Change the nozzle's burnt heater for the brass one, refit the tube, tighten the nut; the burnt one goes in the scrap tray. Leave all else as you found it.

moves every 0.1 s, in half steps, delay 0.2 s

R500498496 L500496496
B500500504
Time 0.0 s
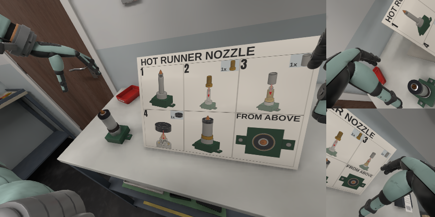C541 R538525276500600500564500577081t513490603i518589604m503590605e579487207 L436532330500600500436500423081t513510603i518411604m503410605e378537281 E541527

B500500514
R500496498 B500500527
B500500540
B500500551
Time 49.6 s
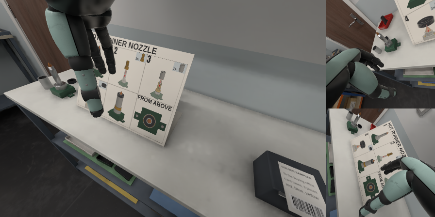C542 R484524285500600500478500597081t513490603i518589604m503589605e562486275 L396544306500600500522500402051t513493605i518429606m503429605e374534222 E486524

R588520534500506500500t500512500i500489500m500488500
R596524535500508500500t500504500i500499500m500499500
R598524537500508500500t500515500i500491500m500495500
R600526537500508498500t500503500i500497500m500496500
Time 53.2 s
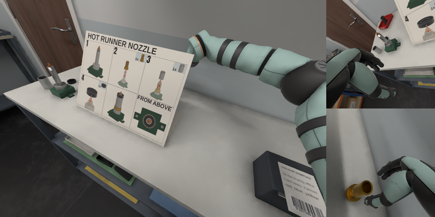C542 R527572382500600500475500597051t513507605i518571605m503571605e579527300 L396544305500600500522500402051t513493605i518429606m503429605e374534221 E486524

R495526486t500505500m500495500
R495532488i500496500
R500530494t500504500i500497500
R502518496t501510498i500493499m500496499
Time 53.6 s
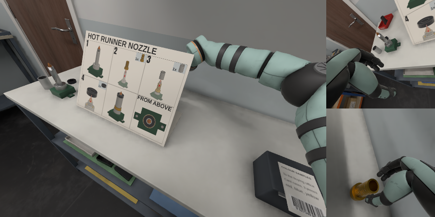C542 R526576380500600500475500597043t513511605i518567605m503567605e580528300 L396544305500600500522500402051t513493605i518429606m503429605e374534221 E486524

Rt500501500i500498500m500499500
Ri500502500
hold
Ri500502500m500501500
hold
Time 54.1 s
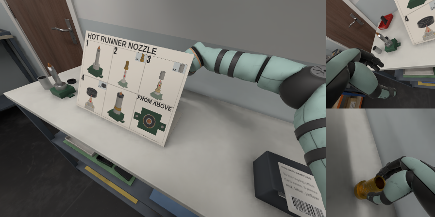C542 R526580380500600500475500597038t513514605i518565605m503565605e581529301 L396544305500600500522500402051t513493605i518429606m503429605e374534221 E486524

R502496498
R502494496
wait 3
R502498498500498500500t500506500i500494500m500494500
Rt500512500i500489500m500489500
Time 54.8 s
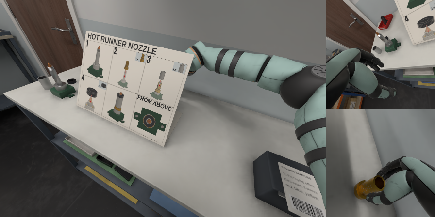C542 R526580380500600500475500597039t513514605i518565605m503565605e581529300 L396544305500600500522500402051t513493605i518429606m503429605e374534221 E486524

R502496496500498500500t500503500i500498500m500498500
R502496496500498500500t500508498i500496499m500498499
Rt501513496i500491498m500498499
Rt502518494i499488497m500495498
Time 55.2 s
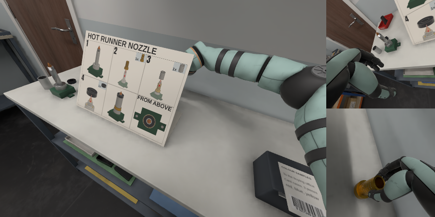C542 R526580380500600500473500596027t513520605i518560606m503559605e581529300 L396544305500600500522500402051t513493605i518429606m503429605e374534221 E486524

R502496496502502500500t502516495
R502494496t502516495i499486496m500495498
R508478498500502500500m500495499
R520462495
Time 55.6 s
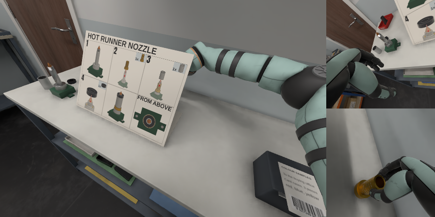C542 R526580379500600500474500597022t513524604i517560605m503558604e581529300 L396544305500600500522500402051t513493605i518429606m503429605e374534221 E486524

R545466480500502500500
R570478466500504500500
R582484462
R584488462500502500500e560488459
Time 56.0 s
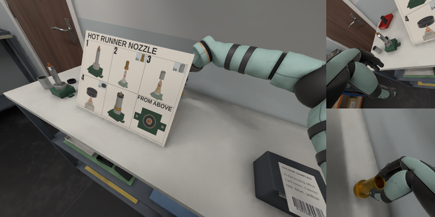C542 R533574377500600500476500597022t513523604i517559605m503557605e586527298 L396544305500600500522500402051t513493605i518429606m503429605e374534221 E486524

R580488456498504500500e556488457
R574484448498504500500
R559476437500504500500
R544470424498506500500
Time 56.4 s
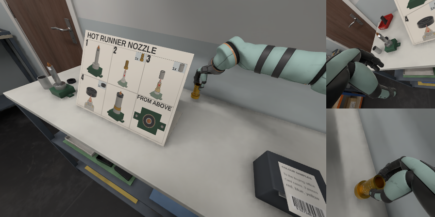C542 R551572369500600500478500598022t513523604i517559605m503557605e601523288 L396544305500600500522500402051t513493605i518429606m503429605e374534221 E486524

R518462411498508500500
R491456404498508500500
R471454403498506498500
R459454404498506498500
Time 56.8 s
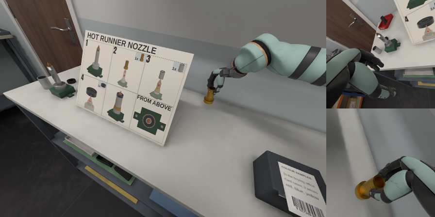C542 R558566352499600501483499599022t513523604i517559605m503557605e614522276 L396544305500600500522500402051t513493605i518429606m503429605e374534221 E486524

R455452406498508500500
R455454406498508500500
R453454406498506500500
R449452410498506500500
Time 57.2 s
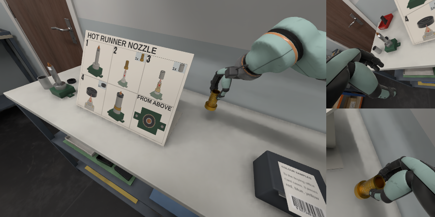C542 R551556331500600501489499599022t513523604i517559605m503557605e618520269 L396544305500600500522500402051t513493605i518429606m503429605e374534222 E486524

R442454417498508500500e469458514
R428454427498508500500
R414458452498500500500
R403464479498492500500
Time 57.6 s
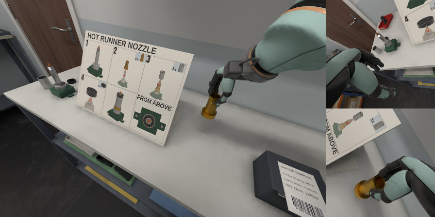C542 R540547313500600501494499600022t513523604i517559605m503557605e615514269 L396544306500600500522500402051t513493605i518429606m503429605e374534222 E486524

R398472509498486500500
R399480531500484502500
R410488545500484502500
R422492550500486502500
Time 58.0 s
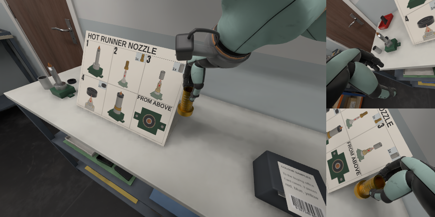C542 R519541310501600500488500599022t513523604i517559605m503557605e599504278 L396544306500600500522500402051t513493605i518429606m503429605e374534222 E486524

R442494539502488502500
R463496524502492502500
R485494511
hold
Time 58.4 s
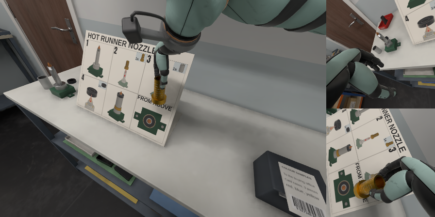C542 R503540319501600499479501598022t513523604i517559605m503557605e584502285 L396544305500600500522500402051t513493605i518429606m503429605e374534222 E486524

R502496500
Rt501516495
hold
hold
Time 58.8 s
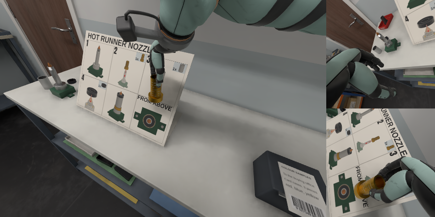C542 R502540320500600500478500598022t513523604i517559605m503557605e581502286 L396544305500600500522500402051t513493605i518429606m503429605e374534222 E486524

B501502500
B504506499
B509512499
B514519499
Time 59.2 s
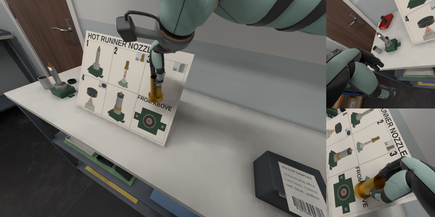C542 R501540320500600500478500598022t512523604i517559605m503557605e581502287 L396544305500600500522500402051t513493605i518429606m503429605e374534222 E486524

B519525498
B523531497
B527537496
B530542496
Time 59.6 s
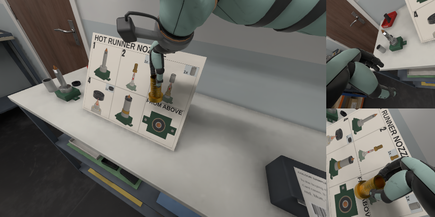C542 R501540320500600500478500598022t512523604i517559605m503557605e583502286 L396544306500600500522500402051t513493605i518429606m503429605e376534221 E486524

B533546496
B536549496
B538552496
R500496498 B540554495
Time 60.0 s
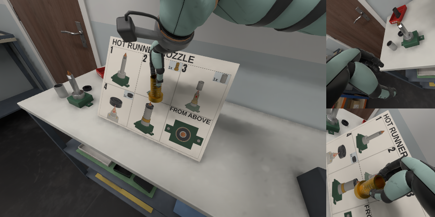C542 R501540320500600500478500598022t512523604i517559605m503557605e584502286 L396544306500600500522500402051t513493605i518429606m503429605e377534221 E486524

B541555495
B541556495
B541556495
B540555496
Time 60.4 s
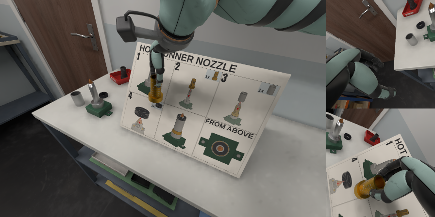C542 R501540320500600500478500598022t512523604i517559605m503557605e585502285 L396544306500600500522500402051t513493605i518429606m503429605e378534220 E486524

B538553496
B537550495
B534546496
B531542497
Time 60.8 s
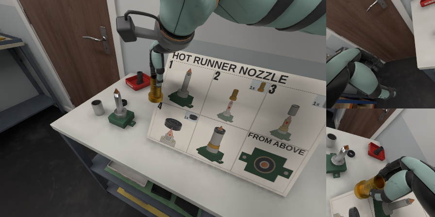C542 R502540320500600500478500598022t512523604i517559605m503557605e585502285 L396544305500600500522500402051t513493605i518429606m503429605e378534220 E486524

B528538497
B524533497
B519527497
B515520498
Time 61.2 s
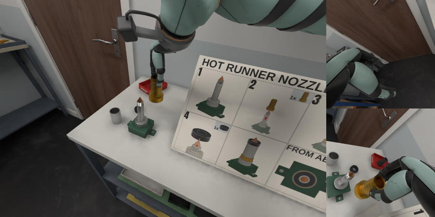C542 R502540320500600500478500598022t512523604i517559605m503557605e584502285 L396544305500600500522500402051t513493605i518429606m503429605e377534220 E486524

B511514499
B506508499
hold
hold
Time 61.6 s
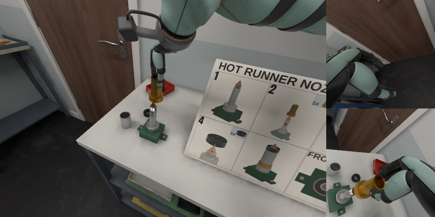C542 R502540320500600500478500598022t512523604i517559605m503557605e583502286 L396544305500600500522500402051t513493605i518429606m503429605e376534221 E486524

hold
hold
hold
R494510494m501495498
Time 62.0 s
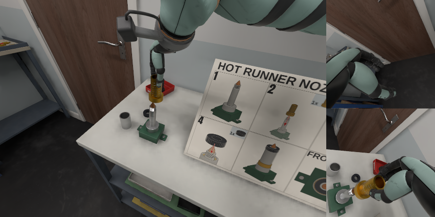C542 R502540320500600500478500598022t512523604i517559605m503557605e581502287 L396544305500600500522500402051t513493605i518429606m503429605e374534222 E486524

R489524489
R494532490
R500540496
R502554498
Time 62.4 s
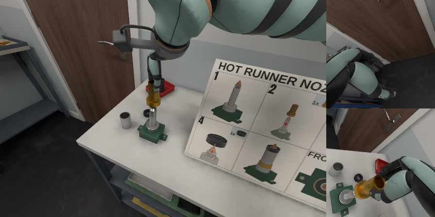C542 R500544319500600500478500598022t512523604i517559605m504557605e580503287 L396544305500600500522500402051t513493605i518429606m503429605e374534222 E486524

R502566498
R502568498
R502562498
R502544498
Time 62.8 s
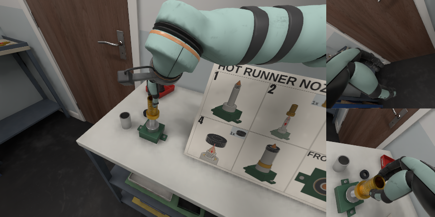C542 R500558319500600500478500598022t512523604i518559605m504557604e580507291 L396544305500600500522500402051t513493605i518429606m503429605e374534222 E486524

R502526498
R502510498
Rt503516496m500495498
hold
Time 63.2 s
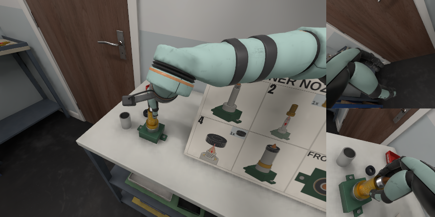C542 R500567318500600500478500598022t512523604i517558605m504556604e580512294 L396544305500600500522500402051t513493605i518429606m503429605e374534222 E486524

hold
R502500498t502509498i500494499m500498499
R502500498500498500500t500500499i500501500m501500500
R502498498500496500500t500499500m500501500
Rt500499500i500501500m500502500
Rt500498500i500502500m500502500
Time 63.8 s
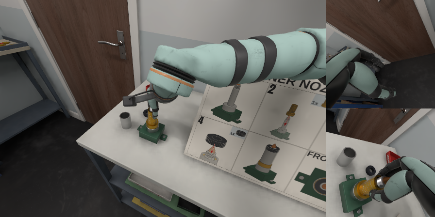C542 R500567319500600500477500597024t512521604i518560605m504557604e580512294 L396544305500600500522500402051t513493605i518429606m503429605e374534222 E486524

R502498498500502500500t500498500i500503500m500503500
Rt501490500i500509500m500509501
R502492498500504500500t501488500i500510500m500511501
R502474498500508500500i500507500
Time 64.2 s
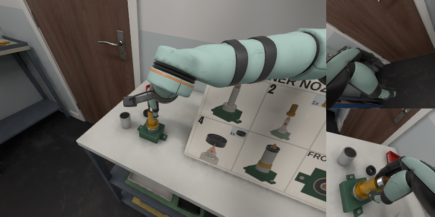C542 R500568318500600500477500597030t511519604i518562605m504560604e580512294 L396544305500600500522500402051t513493605i518429606m503429605e374534222 E486524

R502454498500512500500m500505500
R498428500500518500500
R488418503502524500500
R462456510502530500500
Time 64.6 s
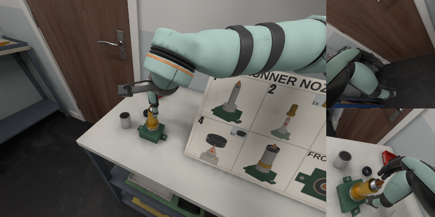C542 R500561319500600499484501599050t512508604i518571605m504570605e579510292 L396544305500600500522500402051t513493605i518429606m503429605e374534222 E486524

R437508519500532500500
R423542526500530500500
R423558528502526500500
R433564523502526500500
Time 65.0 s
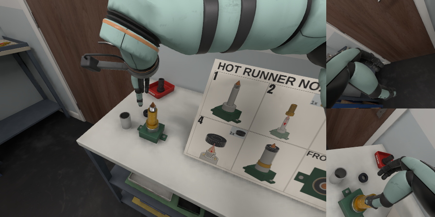C542 R489555322500600499507501600051t512508604i518571605m504571605e565504292 L396544306500600500522500402051t513493605i518429606m503429605e374534222 E486524

R447566517502524502500
R468556508502518502500
R488544503502512502500
R500522500
